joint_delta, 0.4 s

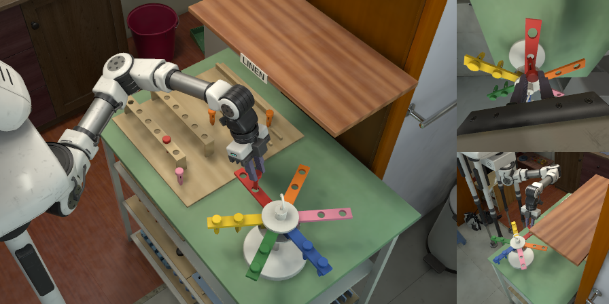R joints -35 101 72 107 74 85 -1, 685 -223 250, 8 -30 -95, 97 26 0, 23. Torso joints 632. Camera 84 -879 1411, 39 50 -77, 80 -60 1

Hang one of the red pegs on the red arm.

R494477530521528475497477
